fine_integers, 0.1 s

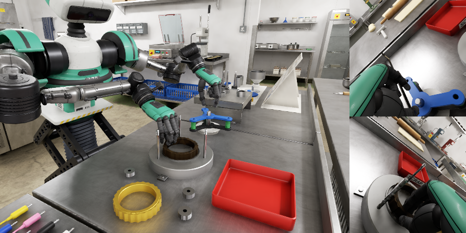R 522 0 55, 25 -2 -97, 97 -8 25, 6, tips 16 35 124, 20 57 126, 5 56 125, -13 62 121, -28 52 109. L 537 238 120, 6 -2 -100, -100 4 -6, 20, tips 15 -22 125, 15 -71 126, 7 -43 74, -10 -40 66, -21 -39 60. Base. Camera 905 -506 369, -55 76 -35, 81 58 0
52228,27,5474,21661,20002,2499,649,1567,3504,12393,1996,5724,12578,532,5582,12504,-1271,6178,12143,-2808,5204,10947,53661,23807,11956,-21590,22374,-807,1966,1538,-2232,12456,1542,-7081,12562,665,-4316,7411,-978,-4016,6563,-2146,-3865,5958,0,0,0

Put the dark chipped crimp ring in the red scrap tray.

52235,-36,7866,21651,19951,2574,0,2080,7470,10195,1897,3316,11403,513,4372,11876,-1230,5640,11964,-2799,5199,10947,53627,23802,12011,-21584,22369,-813,2005,1544,-2187,12404,1579,-7123,12558,660,-4380,7355,-986,-4011,6536,-2123,-3869,5964,3,6,0
